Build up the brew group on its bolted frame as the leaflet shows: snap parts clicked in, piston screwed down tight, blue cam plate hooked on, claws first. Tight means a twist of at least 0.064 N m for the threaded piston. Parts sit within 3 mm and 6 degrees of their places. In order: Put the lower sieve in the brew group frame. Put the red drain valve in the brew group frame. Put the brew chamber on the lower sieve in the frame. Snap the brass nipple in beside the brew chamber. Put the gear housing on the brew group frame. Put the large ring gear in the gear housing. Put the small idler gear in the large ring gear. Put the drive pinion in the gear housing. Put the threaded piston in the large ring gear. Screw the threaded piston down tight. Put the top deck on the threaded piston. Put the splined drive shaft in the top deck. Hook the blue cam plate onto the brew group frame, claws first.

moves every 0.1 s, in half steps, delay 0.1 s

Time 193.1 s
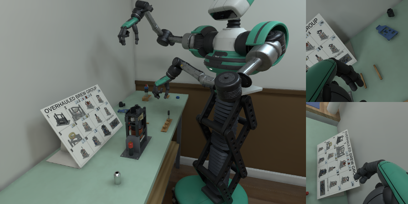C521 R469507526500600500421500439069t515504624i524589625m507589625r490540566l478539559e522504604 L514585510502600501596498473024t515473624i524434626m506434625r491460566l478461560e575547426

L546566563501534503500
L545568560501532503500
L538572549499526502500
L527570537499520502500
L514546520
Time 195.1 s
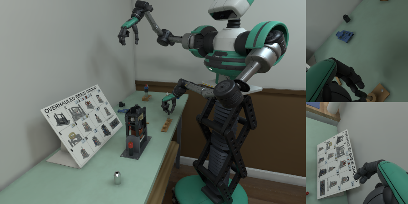C521 R469507526500600500421500439069t515504624i524589625m507589625r490540566l478539559e522504604 L526614525500600500584500446014t515467624i524439626m506438626r491460566l478461560e579557433

Li500507500m500506500
Lt500495500i500507500m500506500
Lt500499499i500503499m500502499
Lt501492497i499503498m500503498r500500499l500500499
Lt501486495i498505497m500506496r500500497l501500497
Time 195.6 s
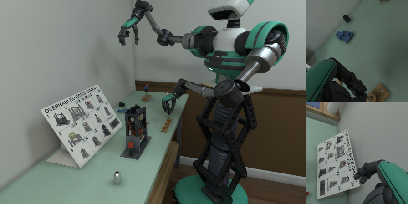C521 R469507526500600500421500439069t515504624i524589625m507589625r490540566l478539559e522504604 L526614525500600500584500446004t515465625i524448626m506443626r491460566l478461560e579557433

Lt502484494i499503497m499507496
Lt502487496i500501498m499505497r500500497
Lr500500497l501500498
Lt501490497m500507497l500500498
Lt500492497i499504498r499500497l500500498
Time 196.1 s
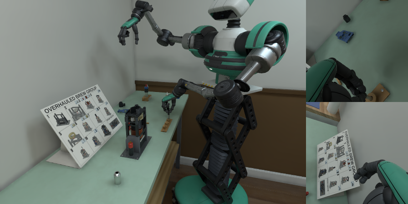C521 R469507526500600500421500439069t515504624i524589625m507589625r490540566l478539559e522504604 L526614525500600500584500446001t516461623i524447625m505443625r491460561l479461556e579557433

Lr499500497l500500498
hold
Li499503499r500499498l500499498
L501498503
hold
Lt499491497r500499499l500499498
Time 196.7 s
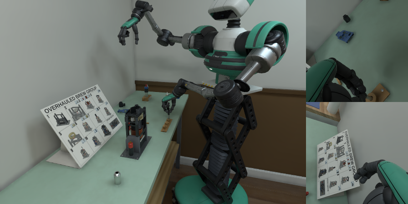C521 R469507526500600500421500439069t515504624i524589625m507589625r490540566l478539559e522504604 L526614525500600500584500446001t516462623i524448625m506443625r490460558l478460553e579557433

L500500500
hold
Li499502499r500499499
L499484497
L496456494
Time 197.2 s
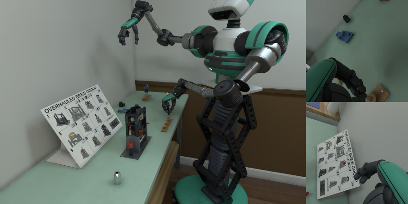C521 R469507526500600500421500439069t515504624i524589625m507589625r490540566l478539559e522504604 L526614525500600500584500446001t516461623i524448625m506443625r490459557l478459551e579557434

L486432480t499490496i499503499m500508496r499499499l500499500
L469426462
L453428441500498500500t500489496i499504499m500509496
L442430429503496499500t500488496e493454453
L438432423503496499500t500487496e495450454
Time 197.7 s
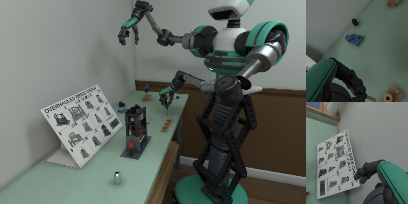C521 R469507526500600500421500439069t515504624i524589625m507589625r490540566l478539559e522504604 L522601520500600500584500446001t515461623i524448625m506443625r490457556l478458551e577551428

L436432423m499510495
L436432423500496500500
L436432423
L436430423502496501500
L436430423
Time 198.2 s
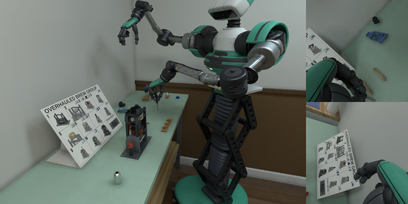C521 R469507526500600500421500439069t515504624i524589625m507589625r490540566l478539559e522504604 L505582499500600501586501449000t515461624i524448625m505443625r489457556l478458551e576539418

L437432421500496500500i498504498
L436432423500496500500t500487495m500511495
L438434423502496501500
L439436426502496501500e489460494
L445452432
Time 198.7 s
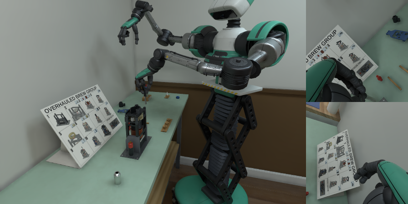C521 R469507526500600500421500439069t515504624i524589625m507589625r490540566l478539559e522504604 L489565479500600503587502452000t515461624i523448625m506443625r489457556l478458551e575530414

L453476441
L469498462500498500500
L485502482
L497500497
Lt498492497i500502499m500509496
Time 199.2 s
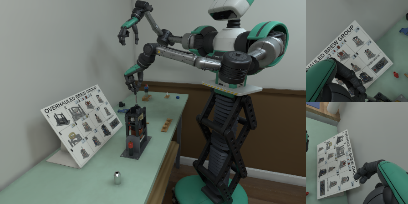C521 R469507526500600500421500439069t515504624i524589625m507589625r490540566l478539559e522504604 L479559467500600504588502453000t515461624i523448625m506443625r489457556l478458551e573526414

hold
L502500501499500502500
L506504500495498507500
L511508500492496510500
L510510501493498508500
